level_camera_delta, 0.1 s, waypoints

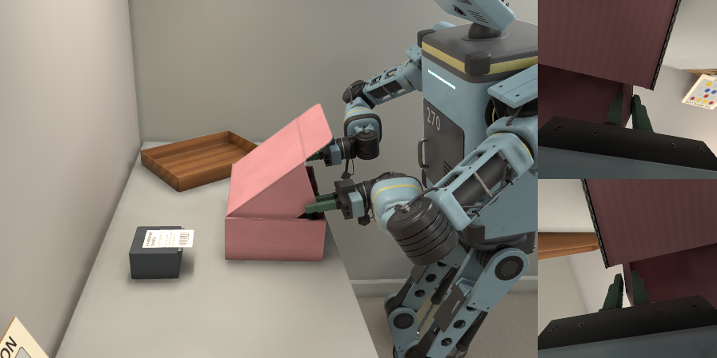R 108 559 1326, -98 21 -3, 3 0 -100, 16. L 119 560 1026, -98 21 -6, 7 2 -100, 16. Base. Camera 713, 2 43 90, 100 -4 0

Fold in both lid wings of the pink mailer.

R499501501500499500502 L499499501499499500501 B500500500
